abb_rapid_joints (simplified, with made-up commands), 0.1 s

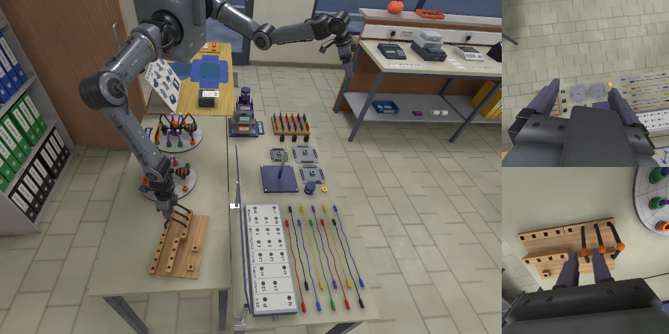R joints 3 90 -68 94 -25 -3 80, 171 -595 151, -1 0 -100, -21 98 1, 28. L joints 68 -8 -16 52 -3 -92 21, 775 92 591, 50 6 -87, 4 -100 -5, 94. Torso joints 678. Base. Camera 581 -1140 1133, -11 68 -73, 97 24 8
T_ROB_R: MoveAbsJ [2.8,90.5,-67.8,93.8,-25.5,-2.8,79.8], v10, fine, tool0;
T_ROB_R: g_MoveTo 27.6;
T_ROB_L: MoveAbsJ [67.8,-8.2,-15.8,52.4,-3.4,-92.1,21.1], v10, fine, tool0;
T_ROB_L: g_MoveTo 94.0;
Set_torso [678.3];
Set_base [0.0,0.0,0.0];

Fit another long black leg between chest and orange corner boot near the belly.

T_ROB_R: MoveAbsJ [2.8,89.9,-67.8,93.1,-25.1,-3.2,81.0], v50, fine, tool0;
